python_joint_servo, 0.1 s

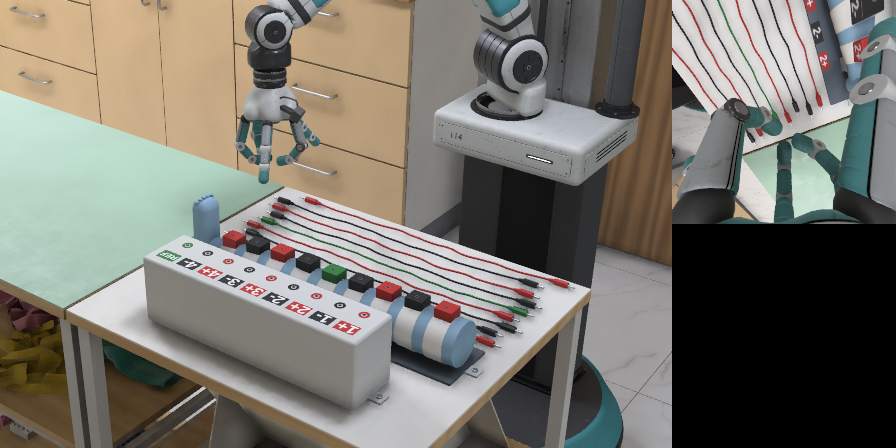R joints 29 20 105 7 55 43, 526 -230 149, 7 7 -99, 24 -97 -5, 18, tips 0 -17 132, 112 -37 130, 10 14 133, -9 14 132, -112 -37 130. Torso joints 608. Base. Camera 1972 957 1006, -72 -52 -46, -59 81 1
arm.servo_j([0.506, 0.342, 1.824, 0.120, 0.951, 0.756])
arm.gripper.move(0.018)
arm.move_thumb(0.000, -0.017, 0.132)
arm.move_index(0.112, -0.037, 0.130)
arm.move_middle(0.010, 0.014, 0.133)
arm.move_ring(-0.009, 0.014, 0.132)
arm.move_little(-0.112, -0.037, 0.130)
torso.move(0.608)
base.move(0.000, 0.000, 0.000)

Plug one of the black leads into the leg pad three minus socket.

arm.servo_j([0.481, 0.383, 1.822, 0.094, 0.909, 1.204])
arm.move_middle(0.011, 0.014, 0.133)
arm.move_ring(-0.010, 0.014, 0.133)
